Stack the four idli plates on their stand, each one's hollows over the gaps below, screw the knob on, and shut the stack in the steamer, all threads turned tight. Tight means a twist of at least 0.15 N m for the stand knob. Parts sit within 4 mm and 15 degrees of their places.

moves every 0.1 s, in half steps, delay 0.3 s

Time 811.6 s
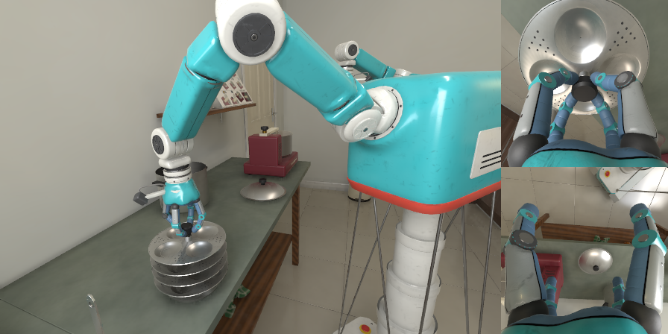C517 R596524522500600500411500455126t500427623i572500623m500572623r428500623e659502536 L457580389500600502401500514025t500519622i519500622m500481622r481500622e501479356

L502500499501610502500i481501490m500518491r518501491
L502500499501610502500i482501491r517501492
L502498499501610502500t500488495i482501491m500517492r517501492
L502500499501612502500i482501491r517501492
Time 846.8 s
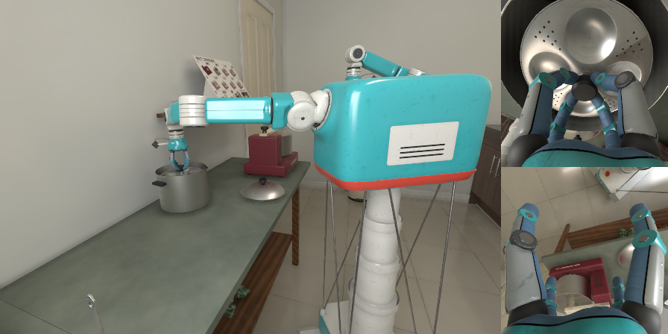C517 R615524551500600500401500487126t500427623i572500623m500572623r428500623e680502543 L421577509500600498410501544024t500519623i519500622m500482622r481500622e457516447

L502504499t498471480i468499478m493538470r540499466
L502502499t498471480i468499478m493538470r540499465
L501504497t498471481m493538470r540499466
L501506497t498471481m493538470r540499466
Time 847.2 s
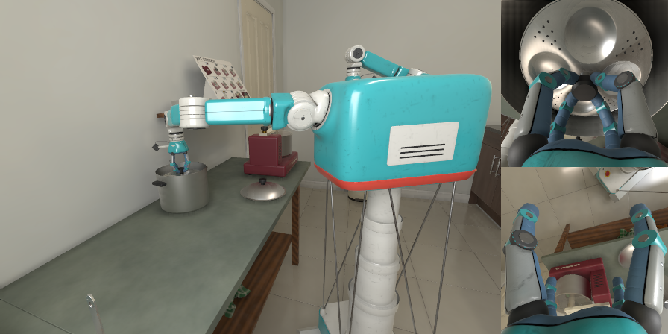C517 R615524551500600500401500487126t500427623i572500623m500572623r428500623e680502543 L421580509501600498410502544024t500519623i519500622m500482622r481500622e457517448

L501492497t498471481i468499479m493538470r540499467
Lt498471481i468499479m493538470r540499467
Lt498471481i468499479m493538470r540499466
Lt498471481i468499479m493538470r540499466
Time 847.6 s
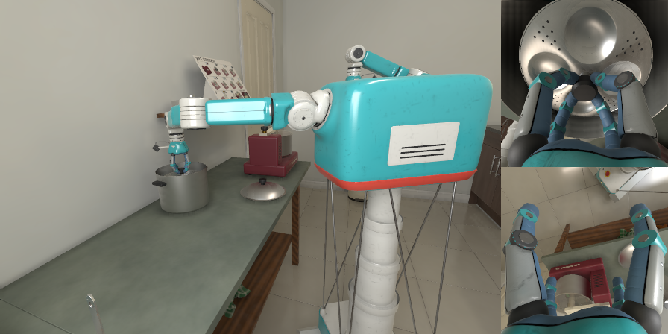C517 R616524551500600500401500487126t500427623i572500623m500572623r428500623e680502543 L421580509501600499410501544024t500519623i519500622m500482622r481500622e457518448

Lt498471481i468499479m493538470r540499466
Lt498471480i468499478m493538470r540499466
L501498497t499483491i481499490m496525486r526499485
Lt500498499i498500499m499503499r503500499
